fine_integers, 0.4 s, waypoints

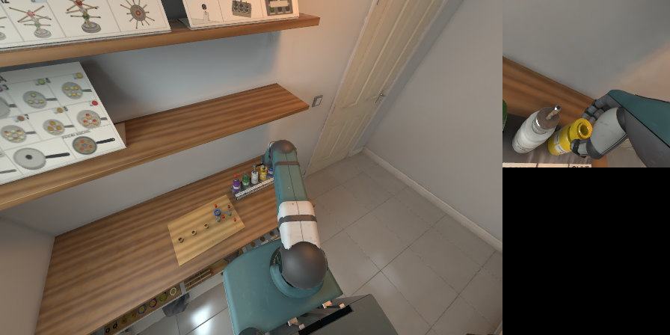R 713 -186 149, 0 0 -100, 95 -30 0, 38, tips 15 20 124, 21 73 126, 4 74 125. Base. Camera 13 147 1059, 61 -21 -76, -33 -94 0
71302,-18615,14892,-25298,-18624,-22,3818,1501,2024,12431,2098,7306,12569,386,7377,12549,0,0,0

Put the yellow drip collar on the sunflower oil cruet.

71302,-18615,13492,-25237,-18793,-43,2362,1496,2768,12316,2076,6885,12512,405,6977,12449,15,0,2
